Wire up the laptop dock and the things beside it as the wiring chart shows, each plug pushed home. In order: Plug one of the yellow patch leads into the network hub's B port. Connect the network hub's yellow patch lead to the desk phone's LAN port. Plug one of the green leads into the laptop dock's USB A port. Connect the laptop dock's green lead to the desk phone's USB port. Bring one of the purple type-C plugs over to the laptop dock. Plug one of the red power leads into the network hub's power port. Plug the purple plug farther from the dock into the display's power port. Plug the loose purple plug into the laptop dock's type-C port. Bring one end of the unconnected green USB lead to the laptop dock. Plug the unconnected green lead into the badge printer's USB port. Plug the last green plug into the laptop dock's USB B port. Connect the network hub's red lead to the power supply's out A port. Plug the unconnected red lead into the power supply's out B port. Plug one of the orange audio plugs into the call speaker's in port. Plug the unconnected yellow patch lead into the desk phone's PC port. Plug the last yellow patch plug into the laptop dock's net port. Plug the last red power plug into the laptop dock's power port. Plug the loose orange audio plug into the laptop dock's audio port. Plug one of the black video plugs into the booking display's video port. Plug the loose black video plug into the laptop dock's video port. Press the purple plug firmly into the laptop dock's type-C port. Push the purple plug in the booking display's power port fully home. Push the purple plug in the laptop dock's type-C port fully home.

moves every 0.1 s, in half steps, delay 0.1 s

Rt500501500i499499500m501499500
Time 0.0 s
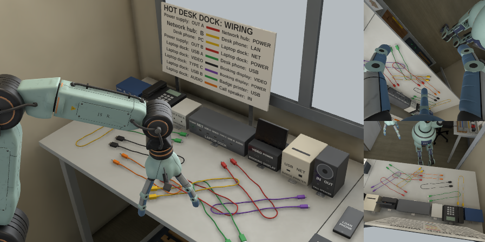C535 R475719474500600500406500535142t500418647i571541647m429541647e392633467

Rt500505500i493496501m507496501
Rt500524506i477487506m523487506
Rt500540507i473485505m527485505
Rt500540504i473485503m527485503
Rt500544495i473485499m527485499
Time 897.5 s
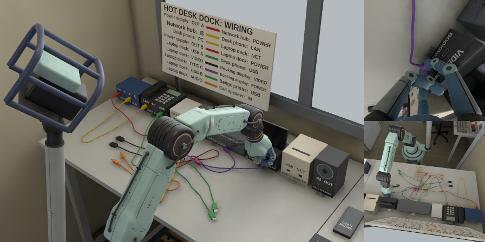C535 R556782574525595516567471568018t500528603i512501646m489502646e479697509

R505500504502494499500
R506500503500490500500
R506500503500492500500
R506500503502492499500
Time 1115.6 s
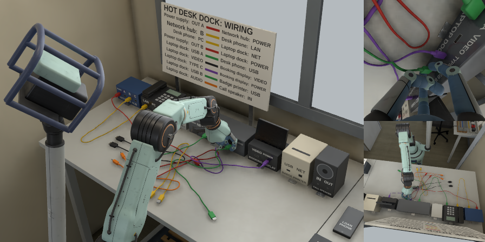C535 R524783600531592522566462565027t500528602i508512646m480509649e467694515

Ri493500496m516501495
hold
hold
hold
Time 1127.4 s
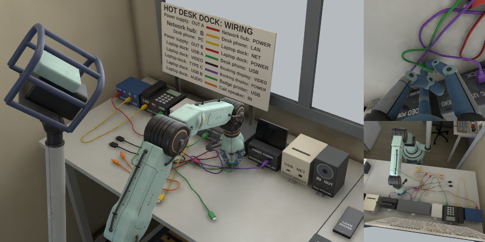C535 R528788583501600505512495599019t500528602i511505648m489505648e476699515

Ri487497493m514497494
Ri485499492m515498492
Ri483500492m516500491
hold
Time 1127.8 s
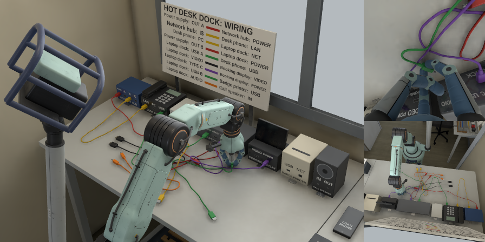C535 R528788583501600505512495599017t500528602i511504647m490504648e476699515

hold
R499496498504506500500
R501490497506510499500
R500486496506512499500
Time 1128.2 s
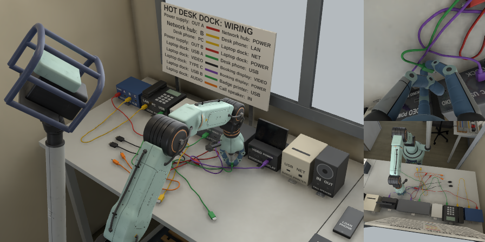C535 R528787583502600507515493599018t500528602i510505647m490505647e475698514

R500488496506514499500
R499488494507516500500
R499488494507516500500
R500488496506516499500
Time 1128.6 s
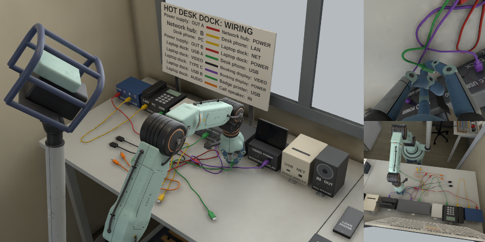C535 R528785582503599512526488596018t500528602i510505647m490505647e474695511

R500488496506518499500
R499490494506518499500
R500490493506520499500
R500492493504520500500
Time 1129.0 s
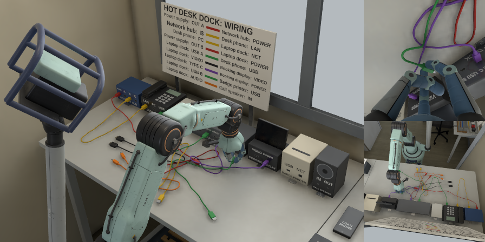C535 R528782580506599516539483591018t500528602i510505647m490505647e472692508

R500494493504520500500
R502494492504522500500
R501494490503522501500
R501496490502522499500
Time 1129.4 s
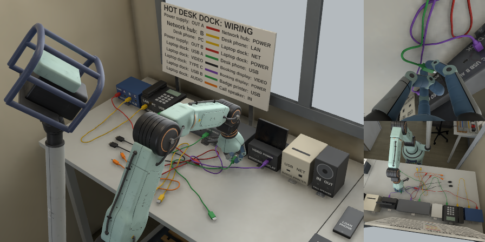C535 R528781579509598518553480583018t500528602i510505647m490505647e470690506

R504498491502524499500
R504498491500524500500
R503500489500526500500
R503502489500526500500
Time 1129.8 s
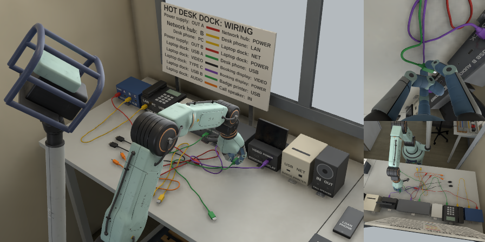C535 R529780577513598516567480571018t500528602i510505647m490505647e469689504

R504502491500526500500
R504502491498526501500
R503504489498528501500
R505504488498528501500
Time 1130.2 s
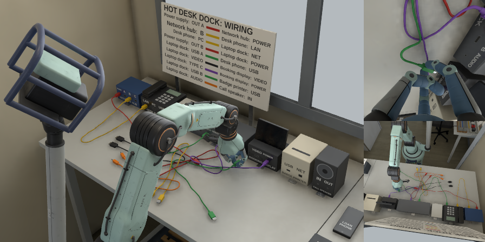C535 R530781574515598513580480556018t500528602i510505647m490505647e468689504

R505504488498528501500
R505504488498528501500
R504506486498528501500
R504506486498528501500
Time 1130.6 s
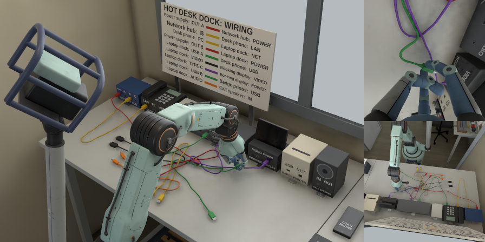C535 R531782571517598508591481537018t500528602i510505647m490505647e468689504

R505504488497528502500
R505504488498528501500
R504504486498528501500
R504500486498528501500
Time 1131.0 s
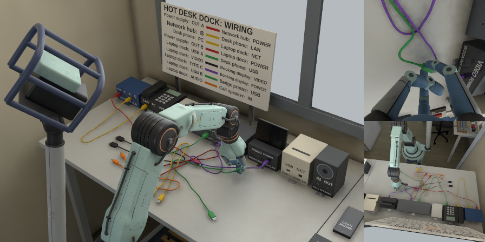C535 R532783568517599503597483517018t500528602i510505647m490505647e469689505

R504502486500530500500
R503502485500528500500
R503500485500528500500
R501500486500528500500
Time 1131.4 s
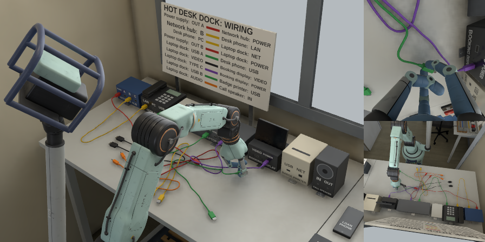C535 R532783565517599499598483496018t500528602i510505647m490505647e469689505

R501500486500528500500
R501500486500528500500
R499502487500528500500
R497502488500528500500
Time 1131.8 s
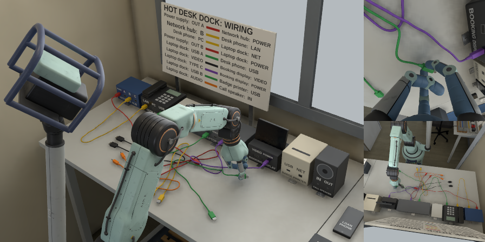C535 R533783561516599496595483474018t500528602i510505647m490505647e469689504

R499500487500528500500
R498500485500526500500
R496500486500526500500
R495500487500526500500
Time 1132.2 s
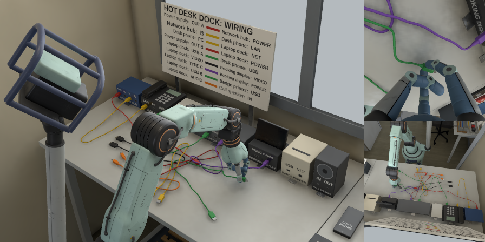C535 R532783558515599492588483455018t500528602i510505647m490505647e469689503

R495502487500526500500
R494502485500526500500
R494502485500526500500
R494500485500524500500
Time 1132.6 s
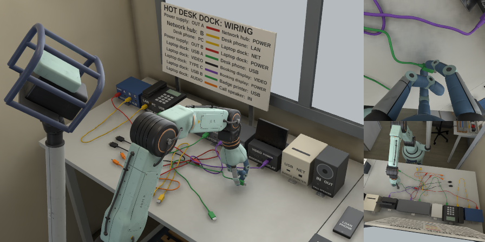C535 R530784555513599490577483438018t500528602i510505647m490505647e468688503

R495500487500524500500
R493502488500524500500
R492504486500524500500
R492504486500522500500
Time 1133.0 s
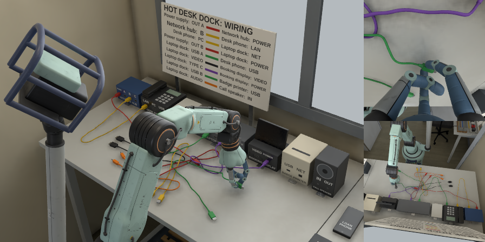C535 R529784552512599487564483425018t500528602i510505647m490505647e468687502

R490502487500522500500
R491502489500522500500
R493502488498520501500
R493502488498520501500
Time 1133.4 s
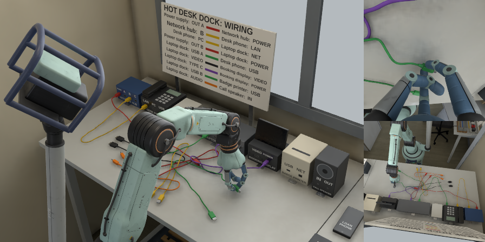C535 R527785549509599486550483415018t500528602i510505647m490505647e467687501

R491504489500520500500
R491502489500518500500
R492502491500518500500
R492502491501516502500
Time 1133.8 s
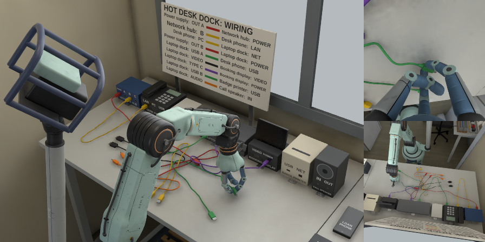C535 R525785547507598484538483409018t500528602i510505647m490505647e467686500

R492502491501516502500
R494502490500516500500
R495502491500512500500
R497502495500506500500
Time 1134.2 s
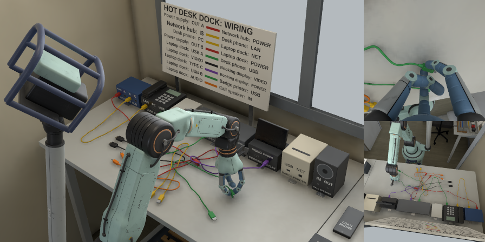C535 R523786545505599484526483405018t500528602i510505647m490505647e466686499

hold
R500500500
hold
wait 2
R500500500501500497500
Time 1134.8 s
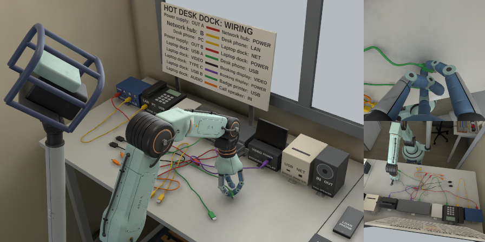C535 R523786544504599484525483405018t500528602i510505647m490505647e466685499

R498498501502500492500
R496498500505498485500
R496498500505498481500
R497500499504498479500
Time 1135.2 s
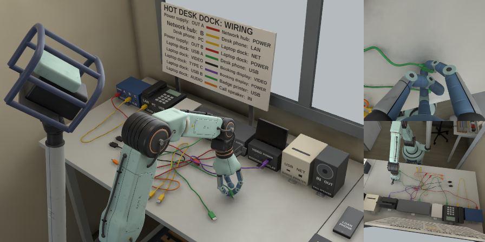C535 R523786544512598486524483404018t500528602i510505647m490505647e464684497

R497500499506496478500
R496500500506496475500
R496500500508498474500
R496502500508496474500
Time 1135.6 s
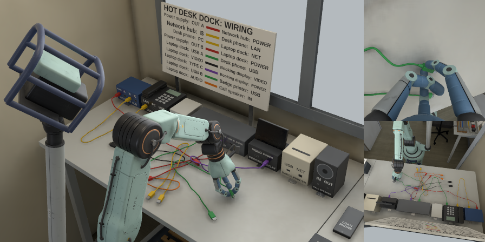C535 R523786544530595490523483404018t500528602i510505647m490505647e459681493

R496502498506496475500
R495502499508498477500
R496504500509498476500
R497504499509496479500
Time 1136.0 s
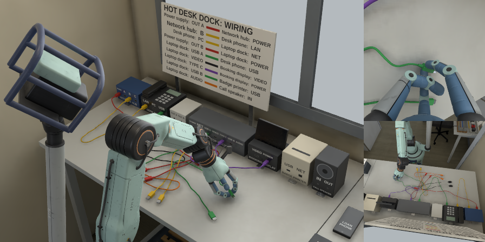C535 R522786544547588497522484404018t500528602i510505647m490505647e455679489

R498502501505496488500
R500500500
hold
hold
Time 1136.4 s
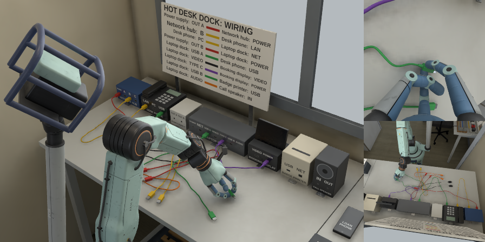C535 R522786544554584500523485404018t500528602i510505647m490505647e454678488

hold
Ri504502500m502500499
Ri511507499m504499499
Rm506499498
Ri510507498m506498498
Ri510507499
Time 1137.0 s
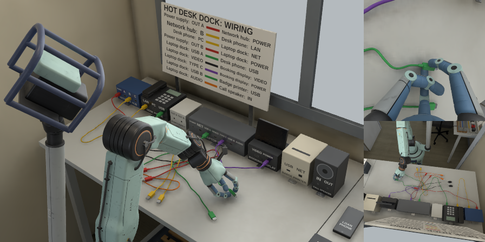C535 R522786544554584500523485404023t500528602i518509646m492505647e454678488

Ri506505500m502499499
Ri497499502m498500501
Ri493496502m497501501
Ri493495501
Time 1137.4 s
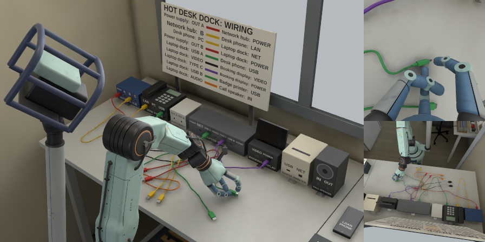C535 R522786544554584500523485404027t500528602i526515646m495504646e454678488

Ri495497500
Rm499500500
hold
hold
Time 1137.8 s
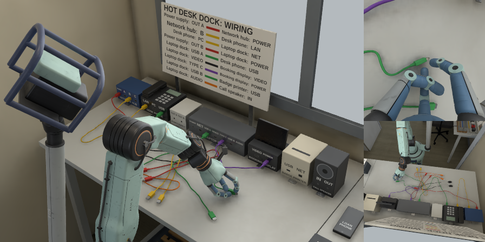C535 R522786544554584500523485404023t500528602i518510647m492505646e454678488

R497500499
R495500499
R494498497
R494498497
R491498496
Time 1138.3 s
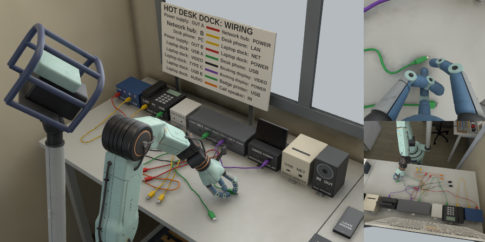C535 R521786544554584500523485404023t500528602i518510647m492505646e453678487

R491496496
R492494498
R495490499
R496486498
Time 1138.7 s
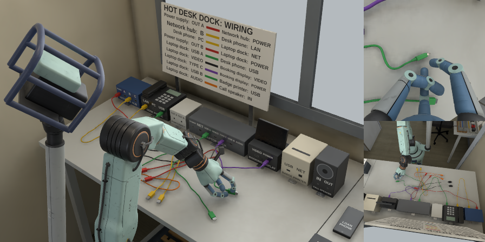C535 R519785543554584500523485404023t500528602i518510647m492505646e452677485

R496484498
R497488499
hold
hold
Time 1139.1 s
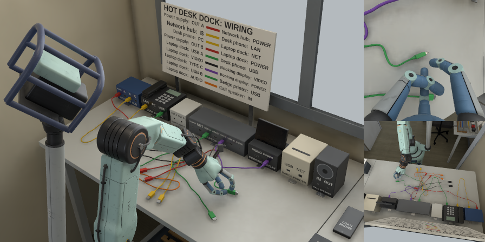C535 R519782543554584500523485404023t500528602i518510647m492505646e451677483

hold
hold
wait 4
Ri498499499m492505500
hold
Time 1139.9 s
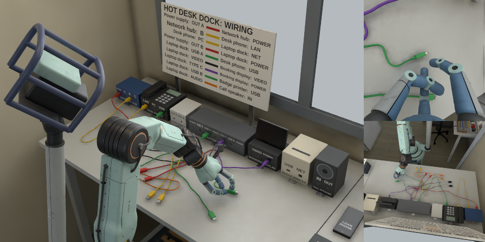C535 R519782543554584500523485404023t500528602i518510647m492505646e451677483

hold
hold
hold
hold
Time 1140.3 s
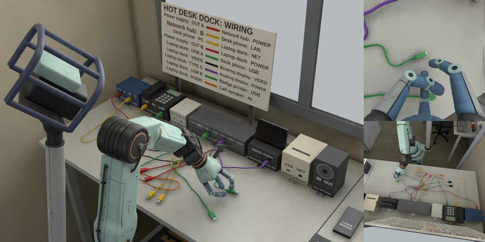C535 R519782543554584500523485404028t500528602i517509646m484509646e451677483

hold
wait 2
R501498502
R503494501499496503500
R504492502496488509500
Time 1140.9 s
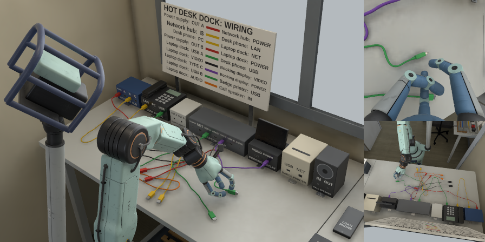C535 R519782543554584500524485404028t500528602i517509646m484509646e451677483

R506492503494480513500
R506496506492476514500
R506498506492476514500
R507498505490476515500
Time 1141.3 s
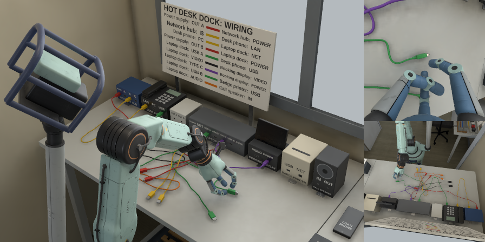C535 R520781544545589503539483410028t500528602i516509646m484510646e451676483

R506500503490476515500
R505500504489476513500
R505500504487476514500
R506502503486476513500
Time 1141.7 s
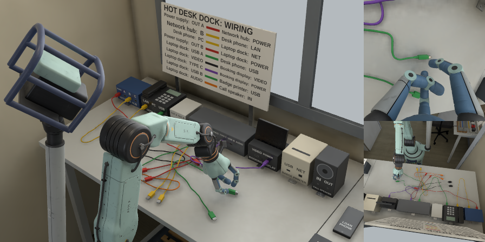C535 R521781545534594503557482420028t500528602i516509646m484510646e452677485

R507502505486476513500
R506500506486476513500
R505502504485476511500
R505502504484476509500
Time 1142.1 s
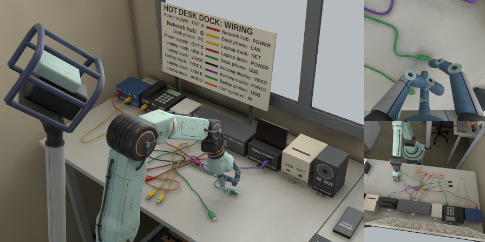C535 R522781546524597499573481434028t500528602i516509646m484510646e456679489

R506502506484476509500
R506504506486478508500
R506504506487482505500
R504502507492490502500
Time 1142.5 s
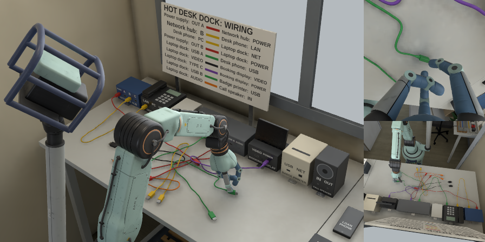C535 R523782547519598492584480450028t500528602i516509646m484510646e460681493

R503504505
R504502502
hold
hold
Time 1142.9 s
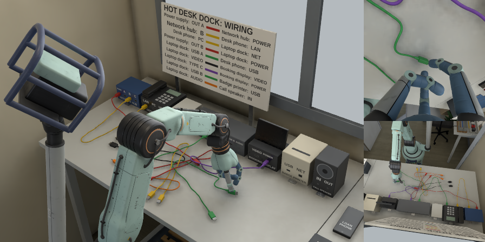C535 R524782548518598490586479453028t500528602i516509646m484510646e461682495

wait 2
R498500501
R493502504
R491502505
R492502507
